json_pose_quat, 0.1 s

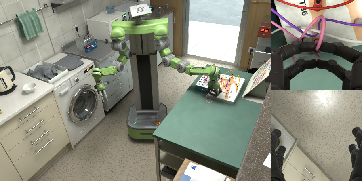R 396 -344 817, -2 3 -100, 87 48 0, 126, tips 18 -74 147, 18 74 147, -18 74 147, -18 -74 147. L 433 633 859, -16 15 -98, 64 77 2, 3, tips 18 10 128, 18 -9 128, -18 -6 129, -18 6 129. Base. Camera 2125 267 2111, -81 -14 -57, -11 99 -9
{"right": {"position": [0.396, -0.344, 0.817], "rotation": [0.016, -0.508, -0.861, -0.010], "gripper": 0.126, "thumb": [0.018, -0.074, 0.147], "index": [0.018, 0.074, 0.147], "middle": [-0.018, 0.074, 0.147], "ring": [-0.018, -0.074, 0.147]}, "left": {"position": [0.433, 0.633, 0.859], "rotation": [0.101, -0.337, -0.935, -0.046], "gripper": 0.003, "thumb": [0.018, 0.010, 0.128], "index": [0.018, -0.009, 0.128], "middle": [-0.018, -0.006, 0.129], "ring": [-0.018, 0.006, 0.129]}, "base": [0.000, 0.000, 0.000]}

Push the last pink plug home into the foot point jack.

{"right": {"position": [0.396, -0.343, 0.817], "rotation": [0.016, -0.508, -0.861, -0.009]}, "left": {"position": [0.433, 0.631, 0.849], "rotation": [0.098, -0.338, -0.935, -0.037], "gripper": 0.000, "thumb": [0.018, 0.008, 0.129], "index": [0.018, -0.005, 0.128], "middle": [-0.018, -0.004, 0.128], "ring": [-0.018, 0.004, 0.128]}}
